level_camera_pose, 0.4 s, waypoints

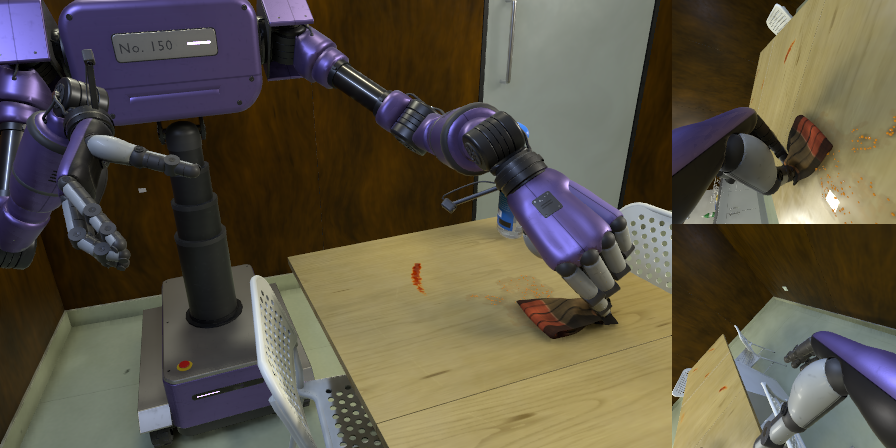R -336 295 811, 87 39 -30, -45 37 -82, 168, tips 26 -19 216, 37 182 218, 7 183 219, -22 184 213, -49 181 180. L 430 493 745, 57 82 1, -5 2 100, 0, tips 26 -68 216, 28 -98 218, 11 -79 109, -18 -75 98, -39 -73 89. Camera 1272, -2 40 92, 100 6 0
R416574453587539470455537418168t500500500i500500500m500500500r500500500l500500500 L608623436557582501495502600000t500500500i500500500m500500500r500500500l500500500

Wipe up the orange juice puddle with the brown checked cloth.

L612623437557582501495502600000t504471489i505529488r500499500l501500500
